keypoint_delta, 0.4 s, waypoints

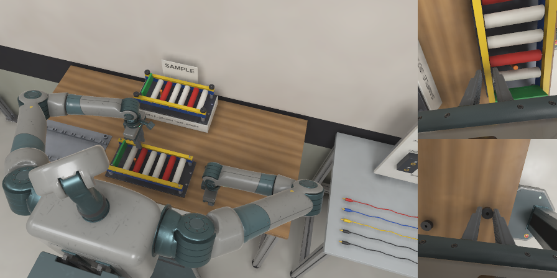R 31 1406 545, 0 100 0, -27 0 -96, 26. L -293 1344 791, 0 100 0, -27 0 -96, 26. Base. Camera 2235, 1 86 52, 100 -1 0

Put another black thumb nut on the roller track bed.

R621431466497501491503501510 L628486464498501494502501508 B500500500
